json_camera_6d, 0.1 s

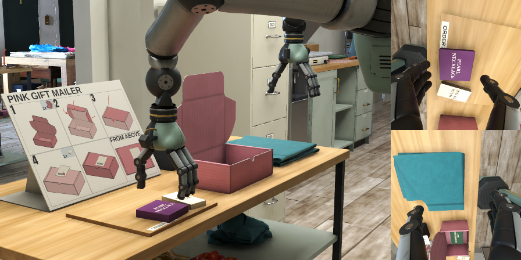R 305 -125 1917, 1 98 18, 83 10 -55, 126, tips 0 -75 145, 23 74 147, 0 74 147, -23 74 147. L -70 123 1349, -1 98 18, -88 -10 47, 98, tips 0 59 145, 23 -57 147, 0 -57 147, -23 -57 147. Camera 433, 0 -98 -18
{"right": {"position": [0.305, -0.125, 1.917], "rotation": [0.555, -0.155, 0.817, 0.832, 0.097, -0.547], "gripper": 0.126, "thumb": [0.000, -0.075, 0.145], "index": [0.023, 0.074, 0.147], "middle": [0.000, 0.074, 0.147], "ring": [-0.023, 0.074, 0.147]}, "left": {"position": [-0.070, 0.123, 1.349], "rotation": [-0.482, 0.158, -0.862, -0.876, -0.096, 0.472], "gripper": 0.098, "thumb": [0.000, 0.059, 0.145], "index": [0.023, -0.057, 0.147], "middle": [0.000, -0.057, 0.147], "ring": [-0.023, -0.057, 0.147]}}

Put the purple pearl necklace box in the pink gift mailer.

{"right": {"position": [0.305, -0.126, 1.917], "rotation": [0.555, -0.154, 0.817, 0.832, 0.097, -0.547], "gripper": 0.126, "thumb": [0.000, -0.075, 0.145], "index": [0.023, 0.074, 0.147], "middle": [0.000, 0.074, 0.147], "ring": [-0.023, 0.074, 0.147]}, "left": {"position": [-0.071, 0.132, 1.350], "rotation": [-0.482, 0.158, -0.862, -0.876, -0.096, 0.472], "gripper": 0.099, "thumb": [0.000, 0.059, 0.145], "index": [0.023, -0.058, 0.147], "middle": [0.000, -0.057, 0.147], "ring": [-0.023, -0.058, 0.147]}}
